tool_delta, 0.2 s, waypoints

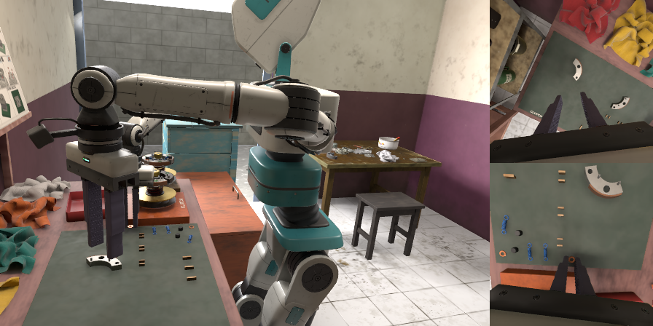R -295 484 954, 0 100 1, -98 0 -17, 15. L -213 320 548, 0 100 0, -79 0 61, 44. Base. Camera 1368, 2 29 96, 100 -7 0

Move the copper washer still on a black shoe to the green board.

R500501512500501500485 L500500500 B500500500
